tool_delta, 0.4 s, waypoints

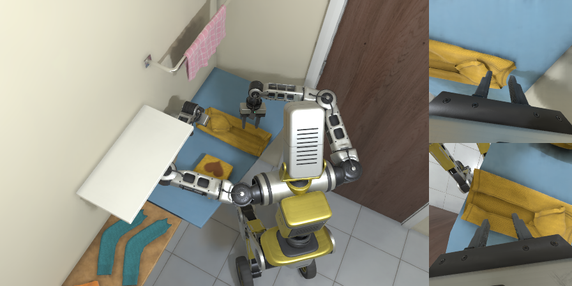R 162 1483 961, -5 97 -23, -100 -7 -7, 49. L -64 1485 984, 18 93 33, -88 0 48, 36. Base. Camera 1554, 0 86 50, 100 0 0

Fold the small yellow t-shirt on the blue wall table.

R462521489493507542494 L500500500 B500500500
